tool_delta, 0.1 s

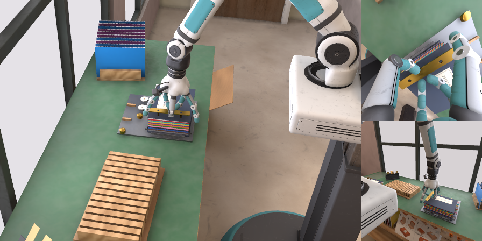R 26 980 1318, -5 100 -5, 8 5 100, 21, tips 0 -19 133, 89 -29 145, 11 15 132, -10 15 132, -89 -29 145. Base. Camera 1076, 4 61 79, 100 -6 0

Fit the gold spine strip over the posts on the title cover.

R499500505500500500485t500504497i500500500m501497499r499496498l500500500 B500500500
